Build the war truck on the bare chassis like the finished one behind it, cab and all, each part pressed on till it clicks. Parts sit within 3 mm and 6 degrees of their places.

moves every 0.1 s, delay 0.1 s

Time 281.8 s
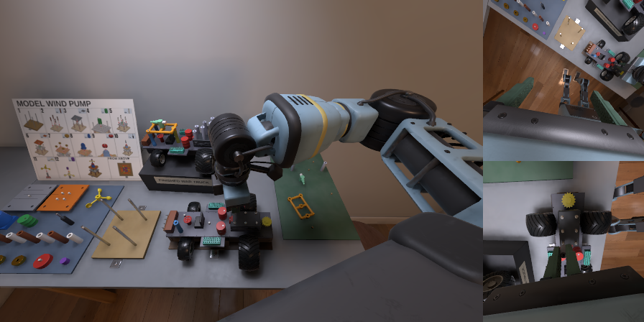C545 R494601306500600500520500402010e570545323 L425518270499600500594501535110e377501221 E480545

hold
hold
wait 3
R500503500
R500505500
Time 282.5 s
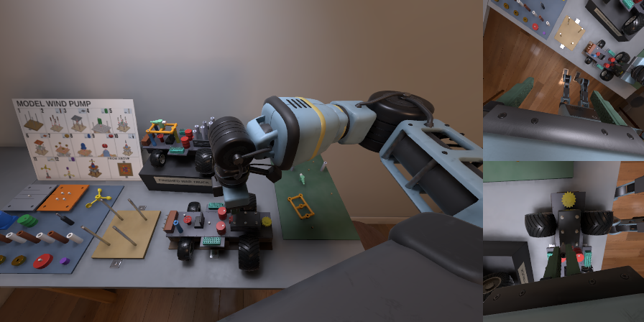C545 R494602306501600500520500402010e570545323 L425518270499600500594501535110e377501221 E480545

R501507500
R501508500
R501509500
R502512500
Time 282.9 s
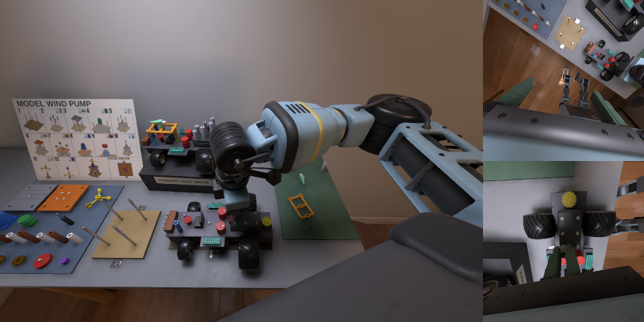C545 R494605307500600500520500402010e570547323 L425518270499600500594501535110e377501221 E480545

R503512500
R504516500
R504516500
hold
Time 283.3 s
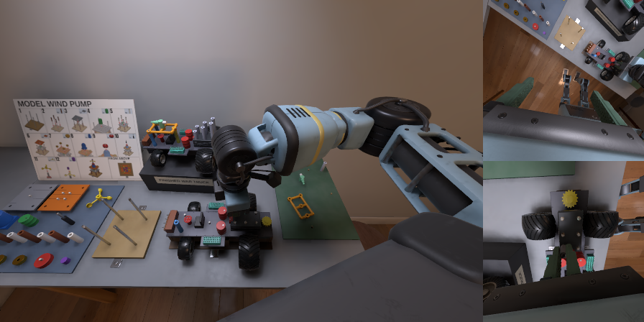C545 R494606307499600501520501402010e571548324 L425519270499600500594500535110e377502222 E480545

hold
R502508500
R501502500499501499510
R500500500500500499509
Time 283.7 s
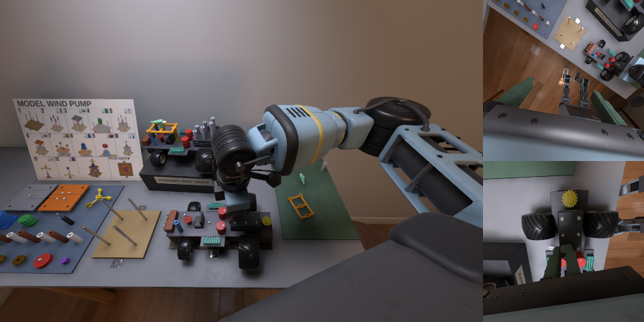C545 R494606307500600500520500402012e571548323 L425519270499600500594500535110e377502221 E480545

hold
R499499499500500500500
R500498499
R500492500
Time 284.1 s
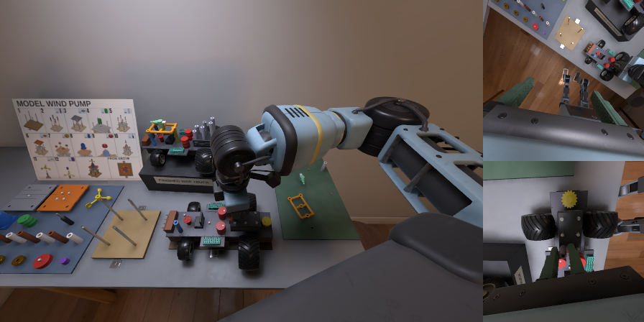C545 R494606306500600500520500402019e570548323 L425518270499600500594501535110e377501221 E480545

R500485501e501488500
R501475502
R503469504500499500500
R508475510500497500500
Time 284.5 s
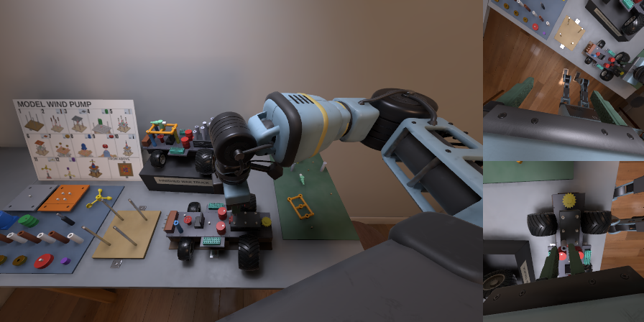C545 R494598307500600500520500402019e570544323 L425519270499600500594501535110e377502221 E480545

R513484518500494500507
R519495528500491500500
R524504535500489500500
R528511539500488500500
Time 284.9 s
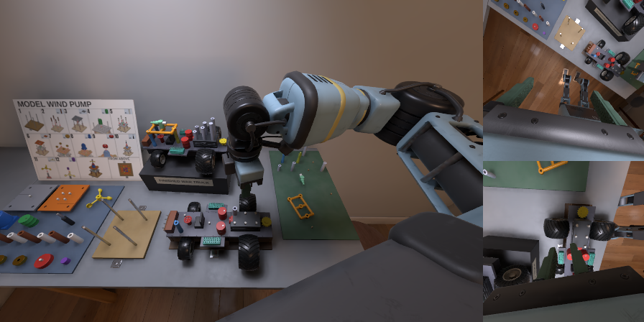C545 R501593317500600500530500405026e577541323 L425519270499600500594501535110e377502221 E480545

R529514542500487500500
R529516542500486499500
R529516542500485499500e518504494
R529516542500485500500e516503494
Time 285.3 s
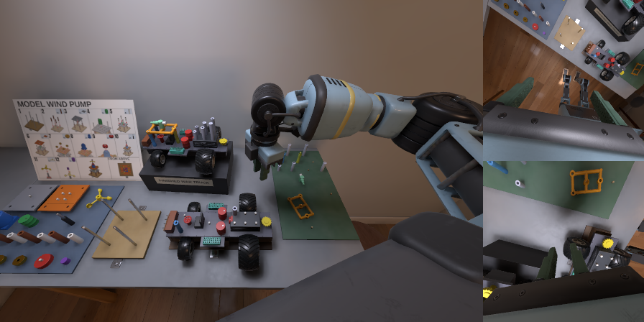C545 R511598333500600499547499412026e588545320 L425519270499600500594501535110e377502221 E480545

R530516542501486500500e513504495
R530517542501486500500
R528516541500486500500
R527517538500486500500
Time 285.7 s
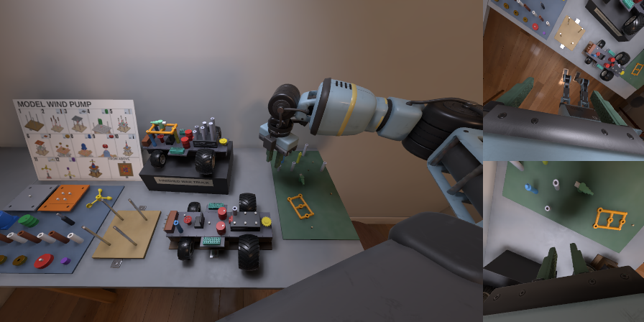C545 R526606354500600499567499425026e594547318 L425519270499600500594501535110e377502221 E480545

R524520534500487500500
R517525526501491500500
R510528516501495500500
R505524507
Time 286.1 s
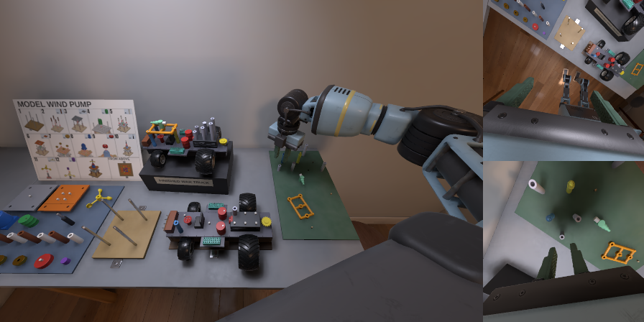C545 R535616367500600499578499437026e594550317 L425519270499600500594501535110e377502221 E480545

R501516502
R500508500
hold
hold
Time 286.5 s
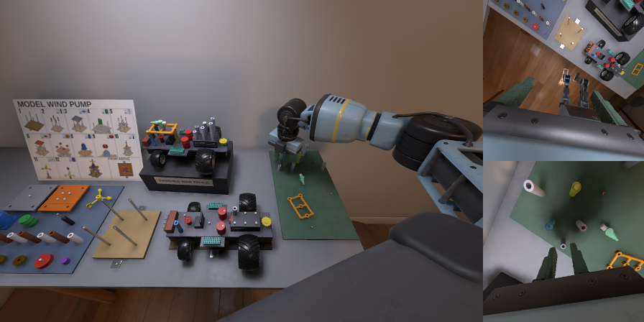C545 R536622368500600499578499438026e593554318 L425519270499600500594501535110e377502221 E480545

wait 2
R500504501
R500509501
R500514500
R500515500
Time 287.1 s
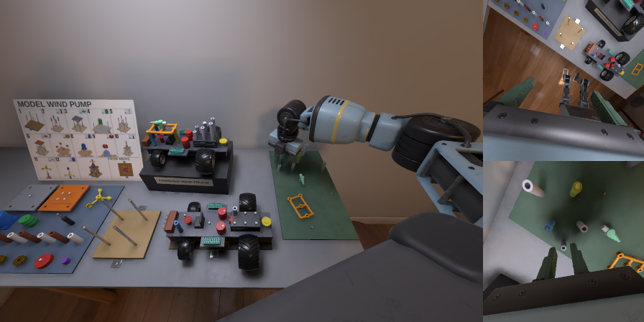C545 R536624368500600499578499438026e592555318 L425519270499600500594501535110e377502221 E480545

R500514500
R500510500
R500505500
hold
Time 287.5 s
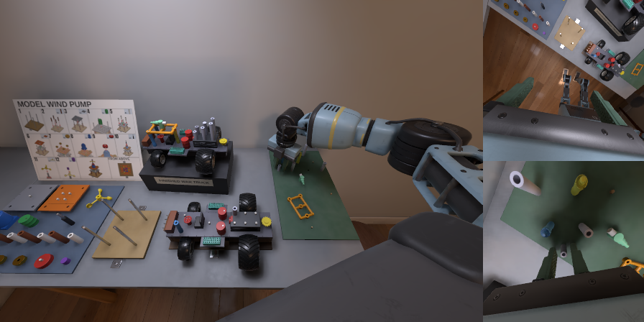C545 R536629368500600499578499438026e592557317 L425519270499600500594501535110e377502221 E480545

hold
R500500500500500499474
hold
R500500500500500500500
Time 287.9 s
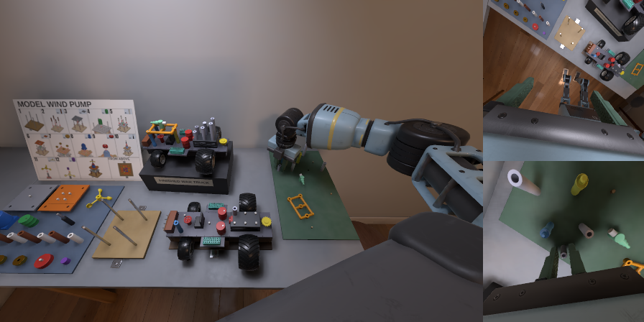C545 R536630368501600499578499438021e591557318 L425519270499600500594501535110e377502221 E480545

hold
hold
hold
R500493500
R499486498
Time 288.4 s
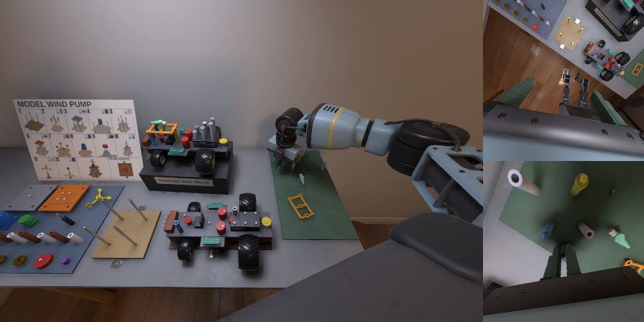C545 R536630368501600499578499438011e591557318 L425519270499600500594501535110e377502221 E480545

R495481493
R491480486
R485479476e506487499
R480479467
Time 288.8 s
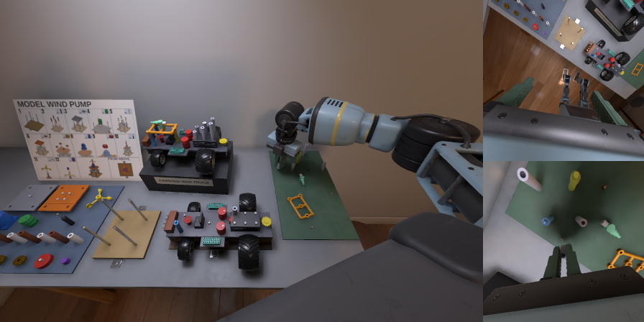C545 R534623365501600500578499438011e593554317 L425519270499600500594501535110e377502221 E480545

R476478463
R475478461
R475478460
R475478460
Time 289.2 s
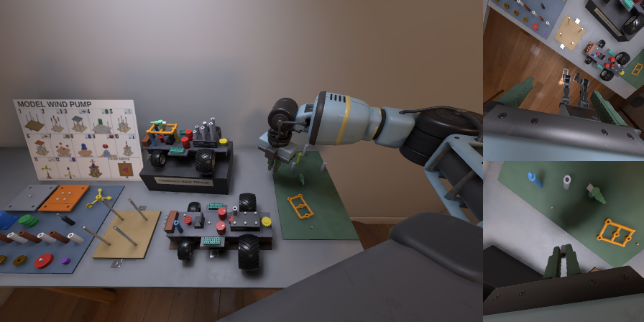C545 R524613350501600500578499438011e594550317 L425519270499600500594501535110e377502221 E480545

R474479459
R473481458
R474483458
R474484458e478491507
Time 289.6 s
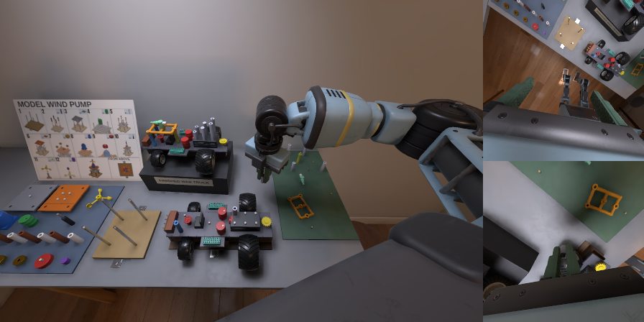C545 R513604331501600500578499438011e590547319 L425519270499600500594501535110e377502221 E480545

R473486457
R473487458
R475491461
R478496466
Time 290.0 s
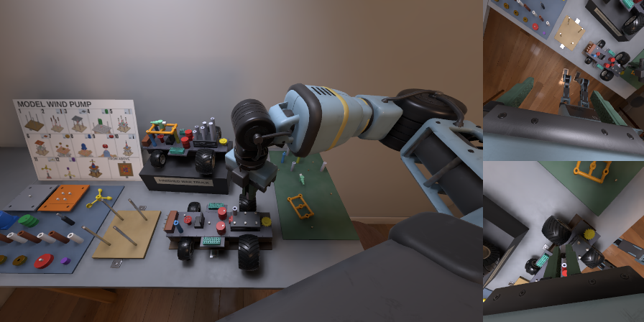C545 R502597313501600500578499438011e579544322 L425519270499600500594501535110e377502221 E480545

R484504475
R490511484
R495514492
R498513497
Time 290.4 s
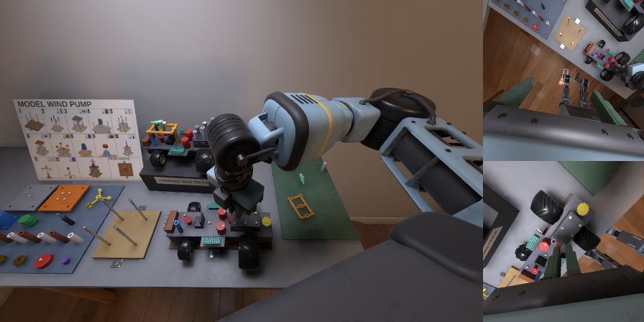C545 R495597302501600500578499438011e569545324 L425519270499600500594501535110e377502221 E480545

R500509499
R500503500
hold
hold
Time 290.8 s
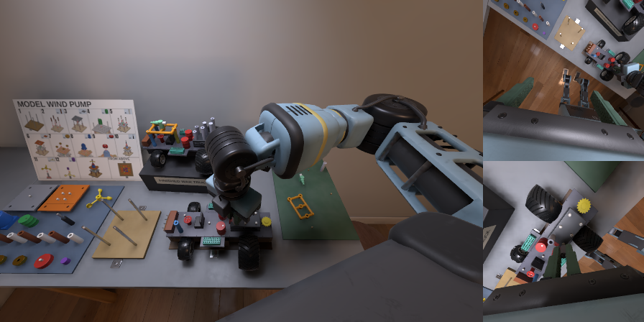C545 R494602300501600500578499438011e568547324 L425519270499600500594501535110e377502221 E480545

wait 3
R500503500
R500506500
R500508501
R500508501
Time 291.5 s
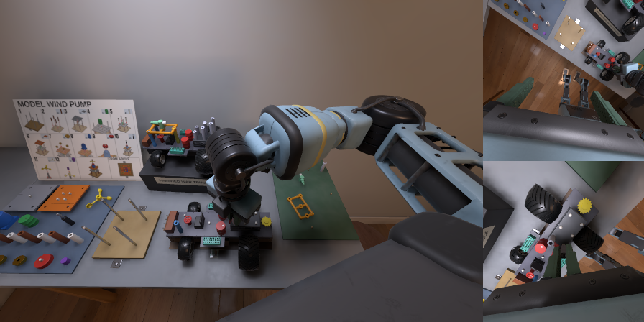C545 R494604300501600500578499438011e568547324 L425519270499600500594501535110e377502221 E480545

R501509501
R502513501
R503517502e501505499
R503515502
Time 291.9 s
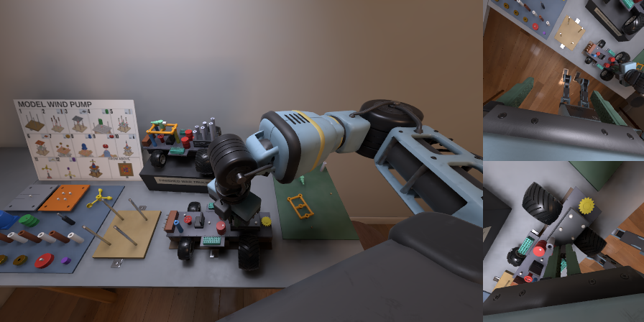C545 R494606300500600499578500438011e569550324 L425519270499600500594501535110e377502222 E480545

R504516502
hold
R504515503500501498500
hold
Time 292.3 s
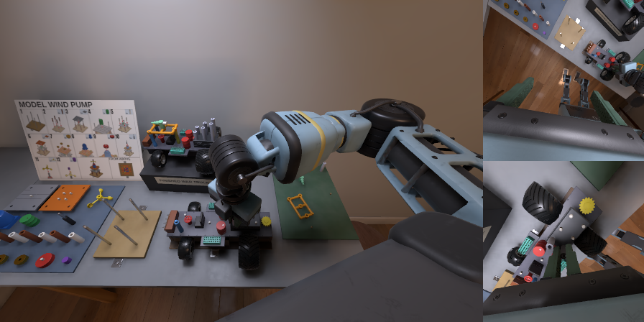C545 R494607301499600500579500438011e569549324 L424520270499600500594500535110e377502222 E480545

hold
R502508502
R501502501500500498510
R500501500500500499508
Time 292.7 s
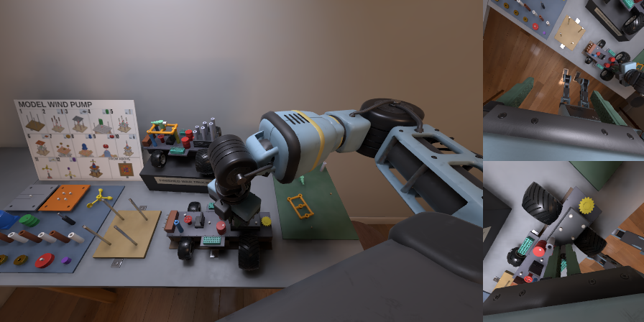C545 R494607300500600499578499438012e569549324 L424519270499600500594501535110e377502222 E480545

hold
hold
R500498500
R500492501
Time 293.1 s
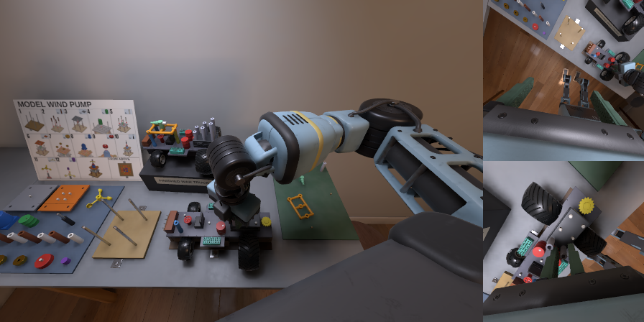C545 R494607300501600499578499438019e568549324 L425519270499600500594501535110e377502221 E480545

R500485501
R501475501
R503469504
R507473511501499499500
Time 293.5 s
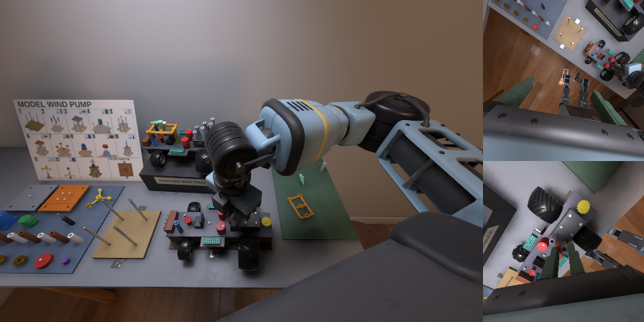C545 R494600300501600500578499438019e568546324 L425519270499600500594501535110e377502221 E480545

R513483520501499499507
R519493530501499499500
R524500539502498499500
R527505544502497498500e526500495
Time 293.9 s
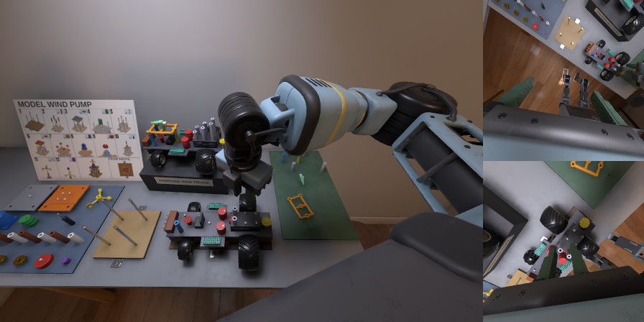C545 R501592311502600501579499439026e575541323 L424519270499600500594501535110e377502221 E480545

R528508545502497498500e525500494
R527509545503498498500e522502494
R528509546503498498500e519502494
R528510545503497498500
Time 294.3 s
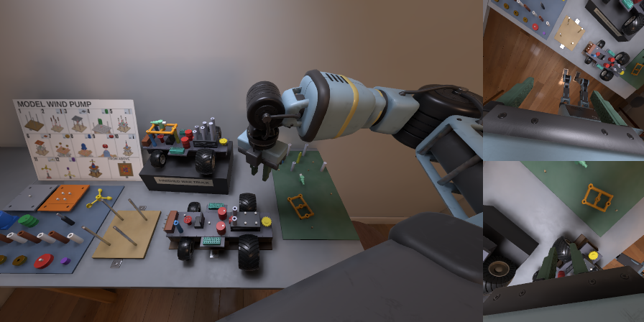C545 R512595331505600505582499442026e586541320 L425519270499600500594501535110e377502221 E480545

R528508545503497498500
R528509545503498498500
R528509546503498498500
R528509546503497498500
